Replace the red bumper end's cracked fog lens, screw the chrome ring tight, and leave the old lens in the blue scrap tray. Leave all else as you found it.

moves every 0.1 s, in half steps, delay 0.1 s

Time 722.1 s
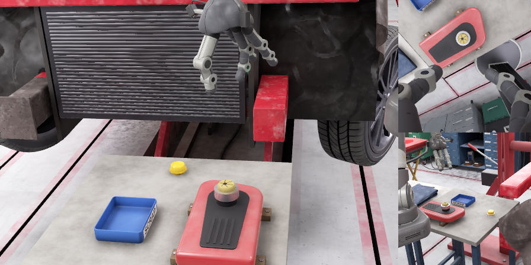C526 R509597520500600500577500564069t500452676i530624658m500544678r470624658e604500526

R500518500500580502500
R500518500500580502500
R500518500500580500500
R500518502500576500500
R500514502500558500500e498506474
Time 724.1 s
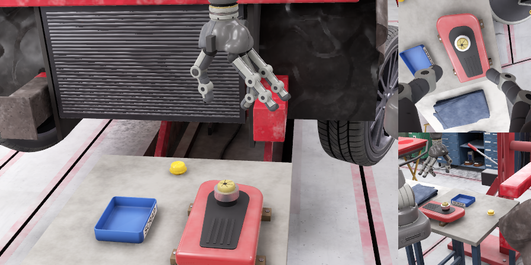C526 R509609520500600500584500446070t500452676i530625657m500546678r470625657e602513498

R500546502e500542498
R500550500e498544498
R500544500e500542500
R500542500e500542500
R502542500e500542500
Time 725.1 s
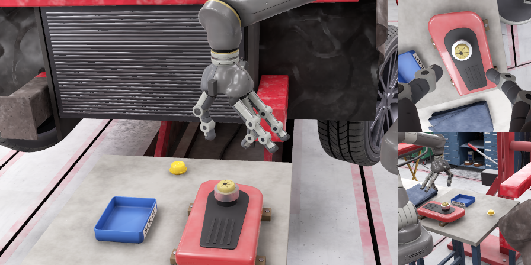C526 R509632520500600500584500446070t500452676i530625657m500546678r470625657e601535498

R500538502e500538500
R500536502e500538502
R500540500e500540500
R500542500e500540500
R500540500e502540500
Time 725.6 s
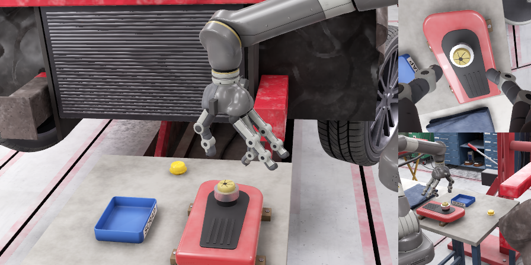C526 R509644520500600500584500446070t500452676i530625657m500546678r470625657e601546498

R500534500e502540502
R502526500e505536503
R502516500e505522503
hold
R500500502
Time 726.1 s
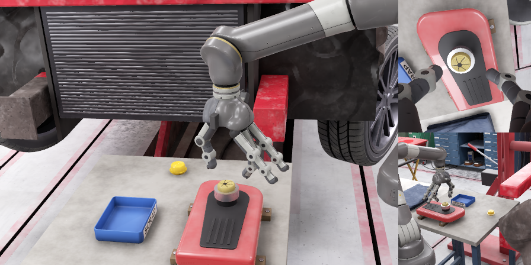C526 R509651520500600500584500446070t500452676i530625657m500546678r470625657e602556498

hold
hold
hold
R496514501e492514483
R494530501e485528466
R492552500e476542454
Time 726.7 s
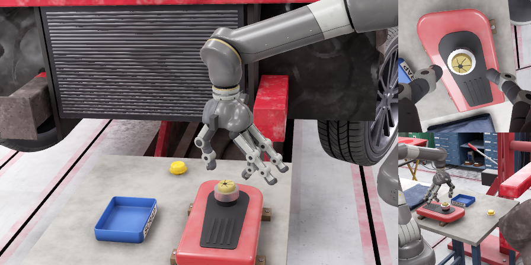C526 R509653520500600500584500446070t500452676i530625657m500546678r470625657e601557497

R490564502e473552449
R494554501e478546456
R498534500e488528474
R502516502
R500504502
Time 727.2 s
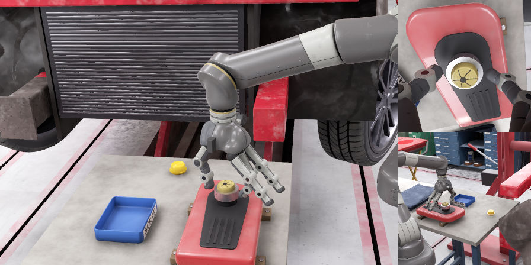C526 R507665520500600500584500447070t500452676i530625657m500546678r470625657e595568486

hold
hold
Rt500504500m500496500
Rt500505500m500495500
Rt500505500m500495500
Rt500505500m500495500
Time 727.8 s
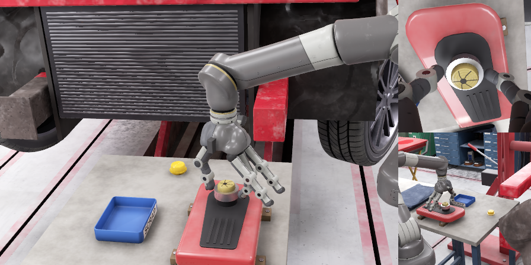C526 R507666520500600500584500446064t500455676i530625657m500542678r470625657e595568486

Rt500505500m500495500
Rt500505500m500495500
Rt500506500m500500499
Rt500505499i500499501m500493499r500499501
Rt500513497i500495504m500479495r500495504
Rt500521494i500493506m500466490r500493506
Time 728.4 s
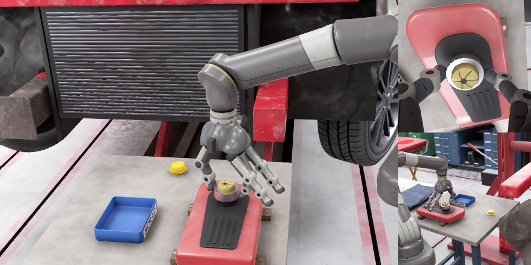C526 R507666520500600500584500446055t500460676i530624657m500539678r470624657e595568486

Rt500523493i500493506m500464488r500493506
R500500500500494500500t500525493i500492506m500463488r500492506
R500498500500486500500i500492506r500492506
R500498500500476500500t500524493i500492506r500492506
R500498500500466500500i500492505r500492505
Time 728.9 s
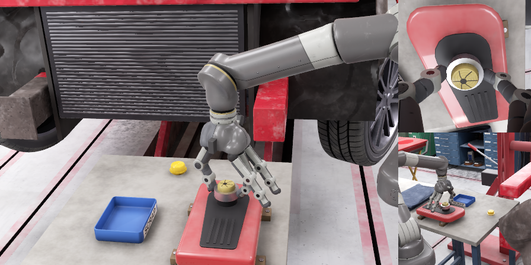C526 R507666520501600500588500453052t500461676i530613667m500537678r470613667e595568487

R500498500500448500500i500492505r500492505
R500498500500432500500
R502498502498416500500i500493504r500493504
R502498500498402500500
R500498500500396502500
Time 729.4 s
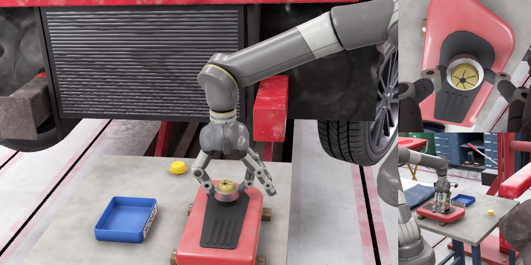C526 R507666520501600500599499515052t500461676i530602673m500537678r470602673e596561495

R500498500500398502500
R500498502500398500500i500498501r500498501
R500498502500396500500
R500498502498396500500
R500498502498398500500
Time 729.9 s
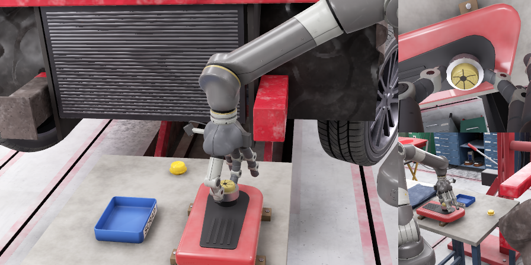C526 R507665520500600501540500591052t500461676i530599675m500537678r470599675e596555507

R500498500500398500500
R500498500500396500500
R500498502500396500500e497492525
R500498502498398500500
R500498500498398500500
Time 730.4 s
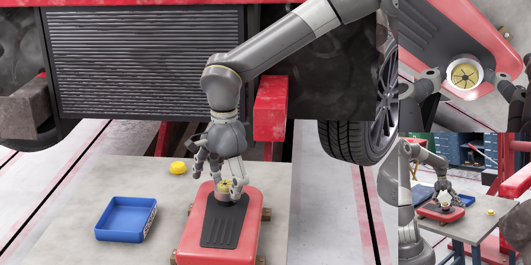C526 R507665520500600500445499584052t500461676i530599675m500537678r470599675e595551516

R500498500500396500500
R500498500500396500500
R498498500500398498500
R498498500500398498500
R500498500500396500500e497500517
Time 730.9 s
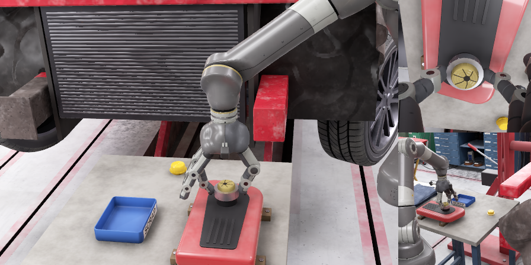C526 R507665520500600500400500499052t500461676i530599675m500537678r470599675e595550524

R500498500500396500500
R500498500500396500500
R500498500500398498500
R500498500500398498500
R500498500500396500500
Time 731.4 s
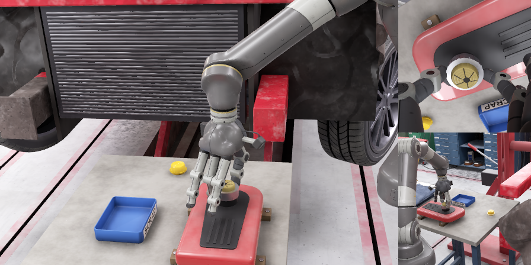C526 R507665520500600500447500415052t500461676i530599675m500537678r470599675e594549530

R500498500500396500500
R500498500500398500500
R500498500500398500500e496500511
R500498500500396500500
R500498500502398500500
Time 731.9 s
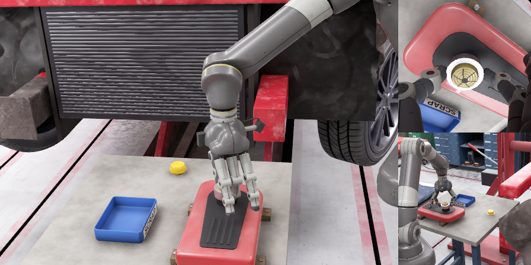C526 R507665520500600500542500409052t500461676i530599675m500537678r470599675e593549535

R500498500500410500500
R500498500500424500500
R500498500500446500500
R500498500500464500500
R500498500500482500500
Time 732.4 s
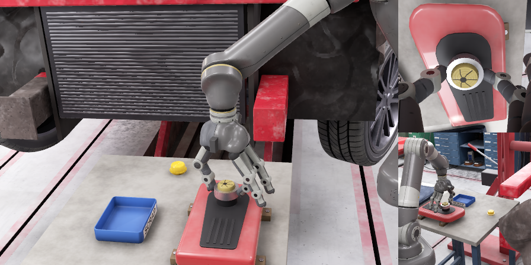C526 R507665520501600500591500459052t500461676i530599675m500537678r470599675e592550540

hold
R500498500500500502500
hold
hold
Rt500518496i500499500m500472492r500499500
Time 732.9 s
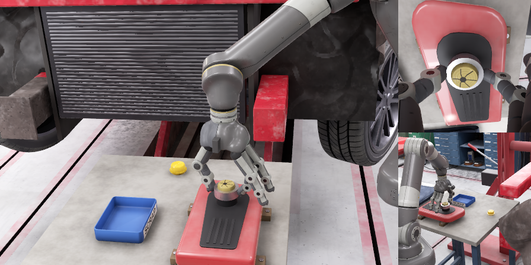C526 R507665520500600500593500464052t500461676i530599675m500537678r470599675e592549540

Rt500506499m500490498
Rt500499500i500501500m500501500r500501500
Rt500498500i500501500m500502500r500501500
Rt500497500m500502500
Rt500496500m500503500
Rt500493500i500512492m500505500r500512492
Rt500495500i500519488r500519488
Ri500520487m500503500r500520487
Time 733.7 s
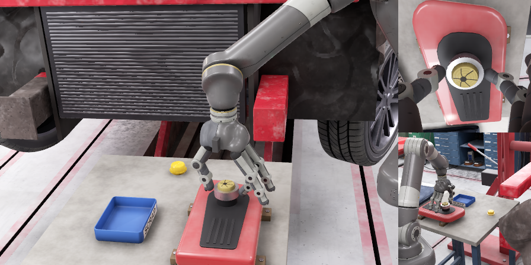C526 R507665520500600500593500464064t500455676i530604672m500543678r470604672e592549540

Ri500514489m500501500r500514489
R502500502500502500500i500507494r500507494
R502500502500514500500i500505496r500505496
R500500500500528500500
R500500500500548500500i500505496r500505496
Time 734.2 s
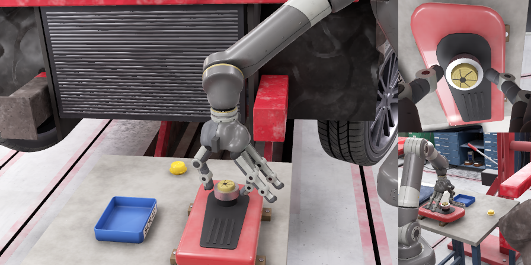C526 R507665520500600500590500457067t500454676i530621660m500545678r470621660e593549540

R500500500500566500500
R500500500500582500500
R500500500500594500500e503500477
R500500500500600500500i500502498r500502498
R500498498500600500500
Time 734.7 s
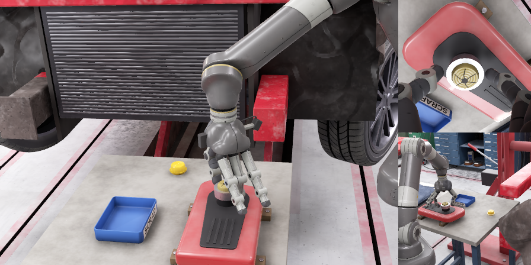C526 R507665520500600500537500407067t500454676i530623659m500545678r470623659e593549536

R500498500500602500500
R502500502500602500500i500503497r500503497
R502500500500604500500
R500500500500604500500
R500500500500604500500e505502474
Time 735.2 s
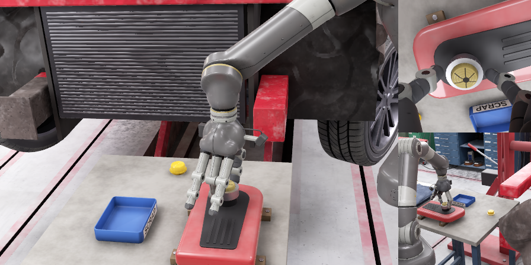C526 R507665520500600500442500418067t500454676i530622659m500545678r470622659e594549531

R500500500500604500500
R502500500500606500500
R500500502500606500500
R500500502500604500500
R500498500500604500500
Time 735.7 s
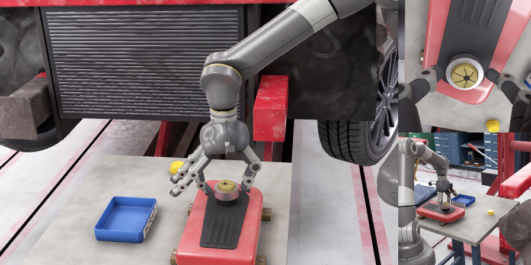C526 R507665520500600500400500506067t500454676i530622659m500545678r470622659e595550525

R500498500500604500500e504502471
R500500500500604500500
R502502498500604500500
R500500500502604500500
R500498500502604500500
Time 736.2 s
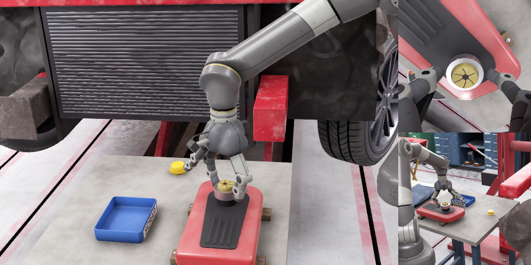C526 R507665520500600500452500588067t500454676i530622659m500545678r470622659e595551518

R500500500500606502500
R500502502500604502500e505512464
R500500500500604500500
R500500498500604500500
R500500500500604500500
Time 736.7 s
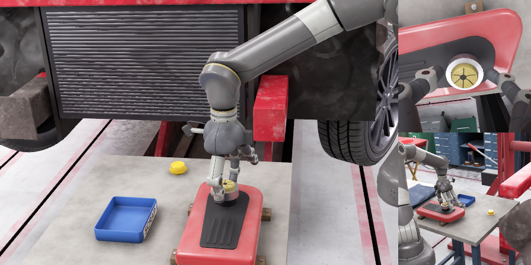C526 R507665520500600500550500587067t500454676i530622659m500545678r470622659e596554509

R500500502500604500500
R500500500502604500500
R500500500502604500500e499530447
R500500500500604500500
R502500500500594500500
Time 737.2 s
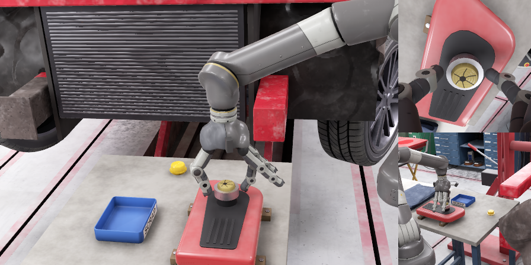C526 R507665520500600500600500504067t500454676i530622659m500545678r470622659e596560497

R500500502500578500500
R500500500500558500500
R500500500500540500500
R500500500500522500500
hold
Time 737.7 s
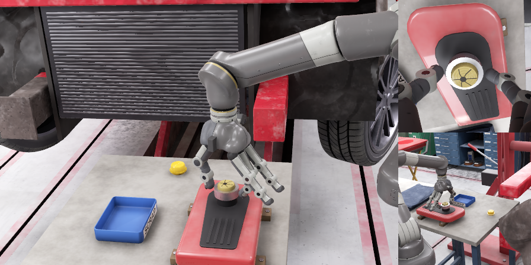C526 R507665520500600500585500447067t500454676i530622659m500545678r470622659e596567487

R500500502
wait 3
Rt500505500i500502498m500495500r500502498
hold
Rt500505500m500495500
Rt500505500i500503497m500495500r500503497
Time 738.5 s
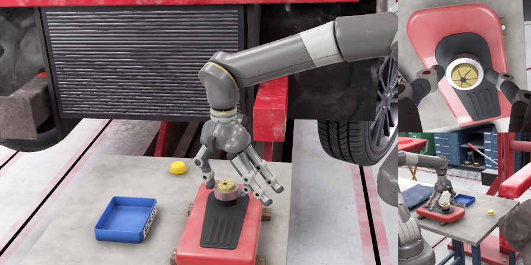C526 R507665520500600500584500446062t500456676i530622660m500542678r470622660e596567487

Rt500505500m500495500
Rt500505500m500495500
Rt500503499m500495499
Rt500512497i500501499m500482495r500501499
Rt500520494i500497502m500469490r500497502
Rt500524493i500494505m500464488r500494505
R500498500500494500500t500524493i500493505m500464488r500493505
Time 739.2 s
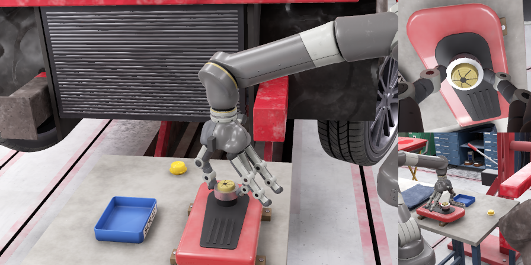C526 R507665520500600500584500446052t500461676i530619662m500537678r470619662e596567487

R500498500500482500500i500495504r500495504
R500498500500466500500i500496503r500496503
R500498500500446500500i500494504r500494504
R500498500500428500500i500497502r500497502
R502498500500414500500
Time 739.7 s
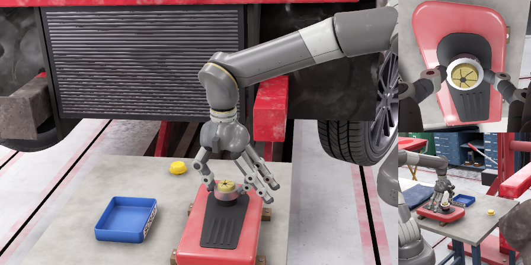C526 R507665520500600500595500470051t500462675i530610669m500537678r470610669e596564491

R500498500500404500500i500499501r500499501
R500498500500400500500
R502498500500400500500
R500498502498402500500i500501499r500500499
R500498502498402500500
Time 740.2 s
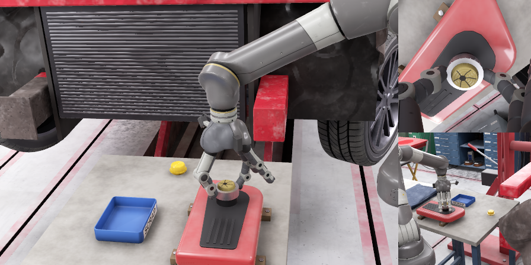C526 R507665520500600501582500557051t500462675i530607671m500537678r470606672e596556503

R500498500500400500500
R500498500500400500500i500497502
R500498500500400500500
R500498500500402500500
R500498502500402500500e499492525
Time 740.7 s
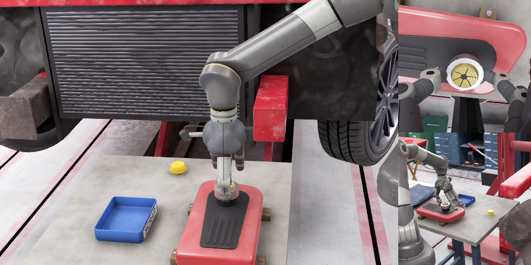C526 R507665520500600500500500600051t500462675i530606672m500537678r470602674e596552513

R500498502500400500500i500500499
R500498500500400500500
R500498500500402498500i500499500
R500498500500400498500i500495502
R500498500498400500500i500493503
